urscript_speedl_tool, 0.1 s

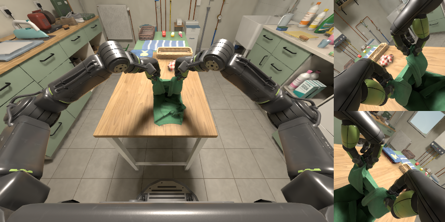R 55 301 450, -15 96 23, -48 -28 84, 0, tips 15 45 122, 16 60 125, 3 57 125, -12 53 122, -28 55 109. L -55 300 442, 15 96 25, -47 29 -84, 0, tips 16 -49 121, 22 -62 126, 4 -56 124, -13 -53 122, -28 -55 109. Base. Head 0 50. Camera 464, 0 77 64, 100 0 0

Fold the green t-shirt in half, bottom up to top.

speedl(in_tool([0.039, -0.078, 0.024, -0.15, -0.08, -0.02]), a=5) # right
rq_move(255) # right
set_thumb([0.000, 0.000, 0.000]) # right
set_index([0.000, 0.000, 0.000]) # right
set_middle([0.000, 0.000, 0.000]) # right
set_ring([0.000, 0.000, 0.000]) # right
set_little([0.000, 0.000, 0.000]) # right
speedl(in_tool([0.045, 0.074, 0.023, 0.15, -0.09, 0.02]), a=5) # left
rq_move(255) # left
set_thumb([0.000, 0.000, 0.000]) # left
set_index([0.000, 0.000, 0.000]) # left
set_middle([0.000, 0.000, 0.000]) # left
set_ring([0.000, 0.000, 0.000]) # left
set_little([0.000, 0.000, 0.000]) # left
set_base([0.000, 0.000, 0.00])
set_head([0.00, 0.00])
